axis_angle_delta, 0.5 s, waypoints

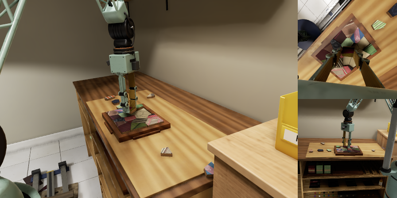R 500 452 888, -1 -1 -100, 76 65 -1, 52. Base. Camera 234 -412 1230, 37 87 -33, 91 -41 -7

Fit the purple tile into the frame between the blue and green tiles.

position: 2.1 6.1 -0.2; rotation: 0.02 0.00 1.00 39.0; gripper: 4.3
